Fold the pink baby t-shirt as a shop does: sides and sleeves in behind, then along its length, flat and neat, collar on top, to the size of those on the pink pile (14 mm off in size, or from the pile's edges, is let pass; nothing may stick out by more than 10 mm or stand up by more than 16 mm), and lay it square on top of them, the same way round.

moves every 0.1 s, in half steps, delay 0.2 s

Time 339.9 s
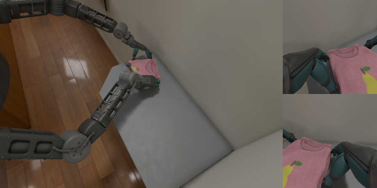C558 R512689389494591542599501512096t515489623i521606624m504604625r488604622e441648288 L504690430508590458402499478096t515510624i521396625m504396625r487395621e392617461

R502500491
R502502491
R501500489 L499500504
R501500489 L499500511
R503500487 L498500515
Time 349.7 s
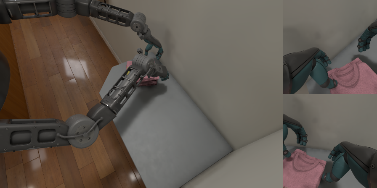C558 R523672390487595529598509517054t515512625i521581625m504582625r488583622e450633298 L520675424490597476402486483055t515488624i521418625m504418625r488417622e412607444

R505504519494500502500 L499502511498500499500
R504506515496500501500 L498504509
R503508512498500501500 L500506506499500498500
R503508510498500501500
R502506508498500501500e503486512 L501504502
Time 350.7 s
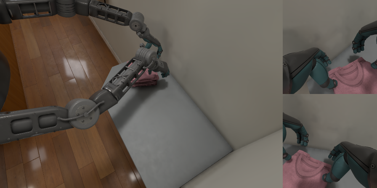C558 R525675397484596524598512517056t515511625i521582625m504582625r488583622e451625309 L520676427493596473402488483055t515488624i521418625m504418625r488417622e411608445

hold
hold
R500502500 L500502500
R500504500 L498504501
R498510501 L498510501
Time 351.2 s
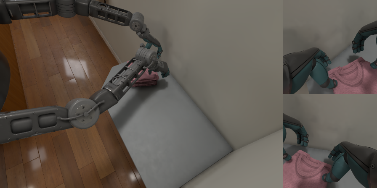C558 R525675397484596524598512517056t515511625i521582625m504582625r488583622e451625310 L520676427492596472402487483055t515488624i521418625m504418625r488417622e411608445

R498514501 L498514501
R498516499 L498514499
R498514499 L498514499
R498514499 L498514501
R496514499 L498514501
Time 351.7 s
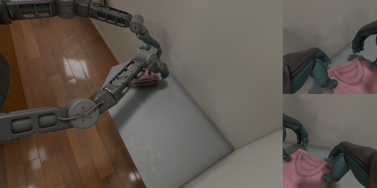C558 R525678397484596524598512517056t515511625i521582625m504582625r488583622e450626310 L519679427492596472402487483055t515488624i521418625m504418625r488417622e411610445

R494512500 L496510499
R494506500 L493506498
R496502499 L492504500
R496500499 L492502500
R493500498 L492500500
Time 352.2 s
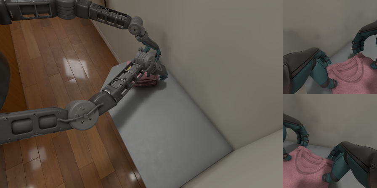C558 R523681397484596524598512517056t515511625i521582625m504582625r488583622e450628309 L518682427492596472402487483055t515488624i521418625m504418625r488417622e410611445

R491500498 L491498498
R493502498 L493500498
R496500499 L494500500
R496500499 L496500499
hold
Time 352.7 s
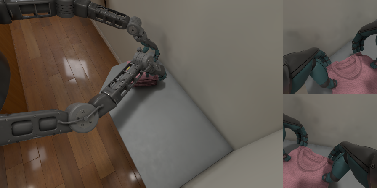C558 R522681396484596524598512517056t515511625i521582625m504582625r488583622e450629307 L516682426493596472402487483055t515488624i521418625m504418625r488417622e408611448

hold
L498500501
hold
hold
hold
L502500499
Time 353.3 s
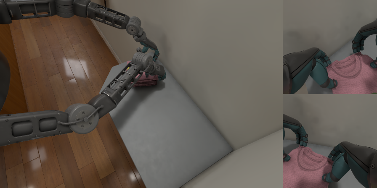C558 R521681396484596524598512517056t515511625i521582625m504582625r488583622e450630307 L515682426492596472402487483055t515488624i521418625m504418625r488417622e408610449

R502500501 L504500499
R504500501 L504500499
R507498502 L506500500
R509498502 L507500502
R508498500 L509498502
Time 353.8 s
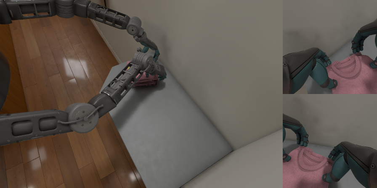C558 R522681396484596524598512517056t515511625i521582625m504582625r488583622e450629307 L516682426492596472402487483055t515488624i521418625m504418625r488417622e408611448

R506494498 L507492502501500498500
R504488499499500498500 L504486501
R502480501501500496500 L502480499501500496500
R500476500500500494500 L500476500500500494500
R497476497500500494500e509498479 L496474501502502493500
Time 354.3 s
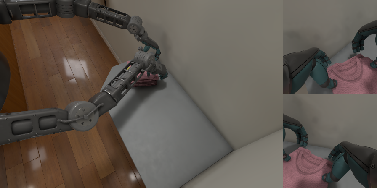C558 R523679396485596524598511517056t515511625i521582625m504582625r488583622e450628309 L518680427494596473402489483055t515488624i521418625m504418625r488417622e409610447

R494478493500496492500 L493476504502504493500
R491476488497494490500 L487476506504506491500
R485478483497490488500 L480478510506508490500e472484534
R480480480496488486500 L473480514508512490500e469480537
R478484479496486486500 L471482514509514487500
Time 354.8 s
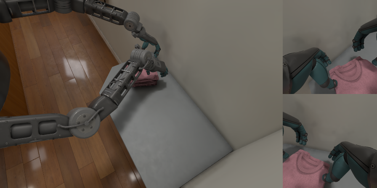C558 R522672394492597523598504520056t515511625i521582625m504582625r488583622e452629303 L516673428500597476401497486055t515488624i521418625m504418625r488417622e405607453

R476486480496484486500 L470486512509516487500
R472490481496484486500 L468490511507516488500
R470496481498484486500 L468496511507516486500
R471500485498482486500 L468500511505518486500
R471504485500482485500 L467504509505518486500
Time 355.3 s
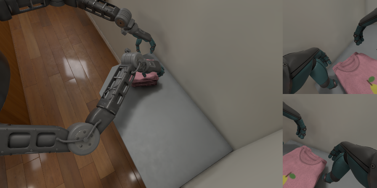C558 R516668389502598519594491533056t515511625i521582625m504582625r488583622e452633290 L508670431508598483400509500055t515488624i521418625m504418625r488417622e396604462

R471504485500480484500 L467504507505518486500
R468508482500480484500 L464506505506520484500
R466508482502478483500 L462508506506522484500
R464512483502476483500 L460512506504524484500
R462514483502476483500 L458514505504524484500
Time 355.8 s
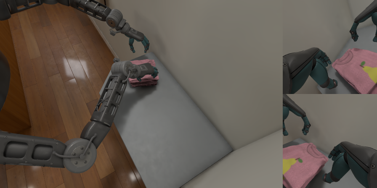C558 R509669385513597520584478549056t515511625i521582625m504582625r488583622e451637278 L500671433519597485404522518055t515488624i521418625m504418625r488417622e385605469

R464516483502476485500 L460516505504524484500
R467514484503478487500e490502455 L464516503504522484500
R476512486501482487500e493498465 L470516504503518487500
R480512489499486490500e493500473 L478512504501514489500
R486510493500490494500e495502481 L484508502502510493500
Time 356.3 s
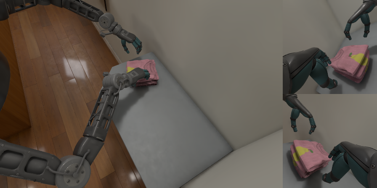C558 R500673380523594526568466565056t515511625i521582625m504582625r488583622e447640265 L490674434530594484414534538055t515488624i521418625m504418625r488417622e373609473

R491506496501494498500 L490506501501506496500
R498502499
R500500500500500500500 L500500500500502500500
R500500500 L500500500
hold
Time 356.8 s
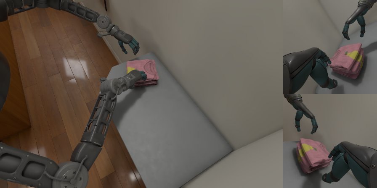C558 R497675379525593528562463569056t515511625i521582625m504582625r488583622e446640261 L487676435533593482418538543055t515488624i521418625m504418625r488417622e368614474

hold
hold
Lt504498501i500496500m500499500
Lt530483499i501484499m500488502r500496500
Lt550459486i503464491m500463499r499485500
Lt548439468i505454481m500443486r497462494
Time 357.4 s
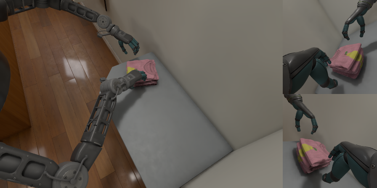C558 R497675379525593528562463569056t515511625i521582625m504582625r488583622e446640261 L487676435533593482418538544056t518487625i521415625m504417625r488417622e368614474

Lt519431456i505459475m500450480r496448480
Lt490445462r496457477
Lt482468477i501489490m500489491
Lt488488492i500495495m500492492r499492492
Lt495496498
